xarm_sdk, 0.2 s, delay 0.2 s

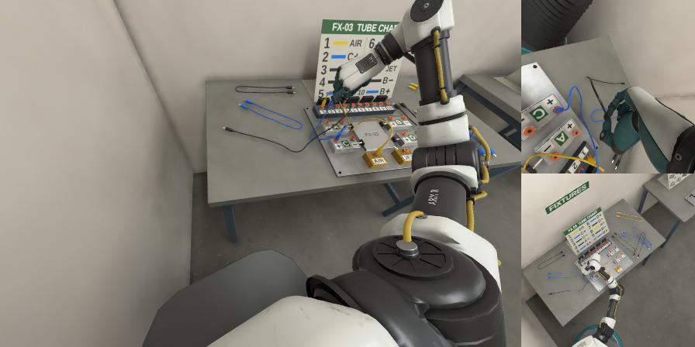R 464 -508 173, 32 -16 -93, 5 99 -15, 2, tips 18 34 106, 19 57 108, 7 46 62, -10 44 55, -22 42 51. Base. Head -27 48. Camera 142 -41 487, 46 -30 -84, -45 -89 7
arm.set_servo_cartesian([464.4, -508.4, 172.7, -171.1, 18.9, 179.8])
arm.set_gripper_position(22)
arm.move_thumb(17.8, 34.0, 106.2)
arm.move_index(19.5, 57.3, 108.1)
arm.move_middle(6.6, 45.6, 61.9)
arm.move_ring(-9.9, 43.6, 55.4)
arm.move_little(-21.8, 41.6, 50.8)
base.move(0.0, 0.0, 0.0)
head.move(-26.9, 48.0)

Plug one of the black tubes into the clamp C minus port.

arm.set_servo_cartesian([436.1, -540.5, 166.8, -183.1, 4.9, 156.8])
arm.set_gripper_position(0)
arm.move_thumb(18.1, 40.9, 102.5)
arm.move_index(20.3, 50.2, 103.9)
arm.move_middle(6.6, 45.6, 61.8)
arm.move_ring(-10.1, 43.1, 55.9)
arm.move_little(-21.5, 41.6, 50.9)
base.move(0.1, 0.0, 0.0)
